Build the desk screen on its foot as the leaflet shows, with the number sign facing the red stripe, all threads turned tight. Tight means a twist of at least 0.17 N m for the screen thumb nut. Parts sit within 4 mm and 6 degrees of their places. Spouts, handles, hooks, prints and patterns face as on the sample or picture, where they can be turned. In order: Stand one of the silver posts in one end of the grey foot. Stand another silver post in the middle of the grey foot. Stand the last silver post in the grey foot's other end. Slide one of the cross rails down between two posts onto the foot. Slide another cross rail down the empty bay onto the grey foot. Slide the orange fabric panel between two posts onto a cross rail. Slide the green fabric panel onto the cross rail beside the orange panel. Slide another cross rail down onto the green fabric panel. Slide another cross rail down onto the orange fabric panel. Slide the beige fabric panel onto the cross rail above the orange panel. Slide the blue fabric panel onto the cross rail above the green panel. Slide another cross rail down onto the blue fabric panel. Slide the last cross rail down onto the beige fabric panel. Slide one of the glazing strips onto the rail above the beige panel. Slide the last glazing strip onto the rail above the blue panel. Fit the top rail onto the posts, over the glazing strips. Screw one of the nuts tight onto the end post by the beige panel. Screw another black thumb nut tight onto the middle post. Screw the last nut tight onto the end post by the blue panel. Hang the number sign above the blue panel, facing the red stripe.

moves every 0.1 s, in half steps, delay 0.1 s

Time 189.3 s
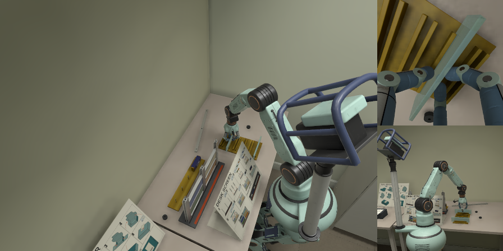C546 R549804511499600501410499543017t500482645i513508644m487508644e572676458

R500500500
hold
Rt500504501i498499501m502499501
Rt500510500
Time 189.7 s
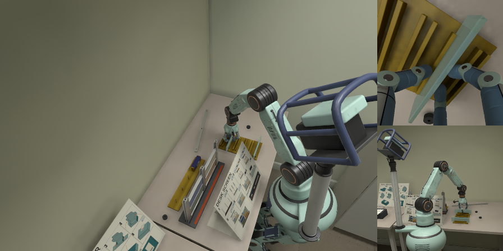C546 R549805511499600501410499543024t500479647i517510646m483510646e572677458

Rt500505500
Rt500505500i496497500m504498500
Rt500503500i496498500m504498500
Rt500501500i499500500m501500500
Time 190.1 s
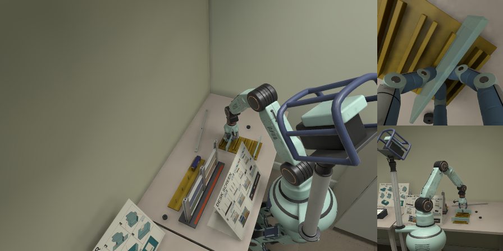C546 R549805511499600501410499543014t500486647i513508647m487508647e572677458

Rt500506497i493496496m507496496
Rt500511494i486491491m514491491
Rt500515491i482489487m518489487
Rt500515491i486490490m513490490
